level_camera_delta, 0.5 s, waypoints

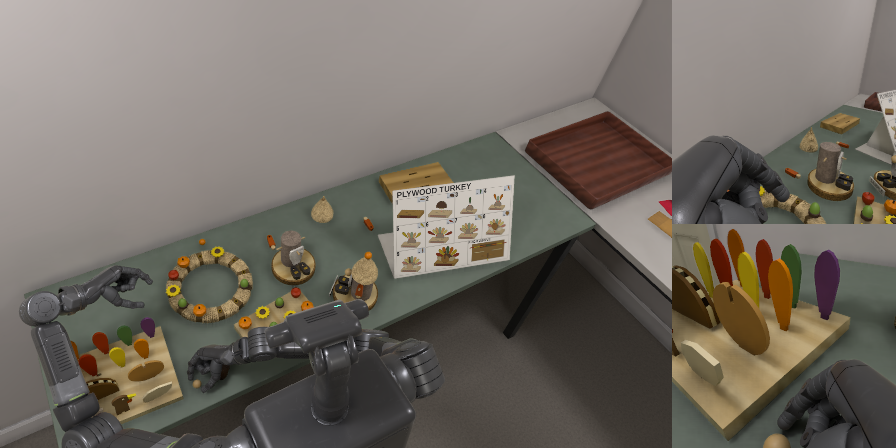R -261 1358 613, -40 77 -50, -78 0 63, 20, tips 15 22 124, 16 72 125, 6 43 74, -10 40 66, -21 39 60. L -381 1112 723, 76 65 7, -16 30 -94, 27, tips 15 -18 124, 15 -76 126, 6 -44 74, -10 -40 66, -22 -39 60. Base. Camera 1374, 6 75 66, 100 -7 0

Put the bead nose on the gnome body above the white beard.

R500501500501500501495t500504500i500497500m500500500l500500500 L500500500500500500499t500500500m500500500r500500499l500500500 B500500500
